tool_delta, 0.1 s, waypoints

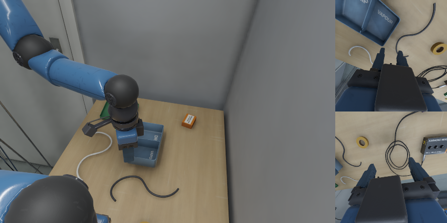R -95 445 86, 0 100 0, -19 0 -98, 94. L -83 527 392, 0 100 1, 26 1 -97, 36. Camera 626, 4 67 74, 100 -7 0

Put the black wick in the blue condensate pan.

R500500500 L488520526499500491500
